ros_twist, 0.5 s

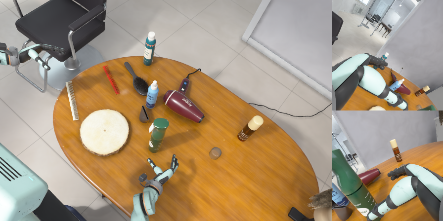R 551 -153 136, 59 71 -38, 77 -64 0, 81, tips 13 -10 103, 18 89 104, 3 90 105. L 491 332 354, 37 -92 -14, -90 -39 17, 81, tips 13 10 103, 18 -89 104, 3 -89 105. Camera 183 -278 1157, 46 21 -86, 64 -76 15

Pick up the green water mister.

right_twist: {linear: {x: 0.032, y: 0.039, z: -0.020}, angular: {x: 0.00, y: 0.00, z: 0.00}}
right_gripper: {position: 0.071}
right_thumb: {thumb_x: 0.000, thumb_y: 0.009, thumb_z: 0.003}
right_index: {index_x: 0.000, index_y: -0.007, index_z: 0.003}
right_middle: {middle_x: 0.000, middle_y: -0.006, middle_z: 0.000}
left_twist: {linear: {x: 0.000, y: 0.000, z: 0.000}, angular: {x: 0.00, y: 0.00, z: 0.00}}
left_gripper: {position: 0.081}
left_thumb: {thumb_x: 0.000, thumb_y: 0.000, thumb_z: 0.000}
left_index: {index_x: 0.000, index_y: 0.000, index_z: 0.000}
left_middle: {middle_x: 0.000, middle_y: 0.000, middle_z: 0.000}
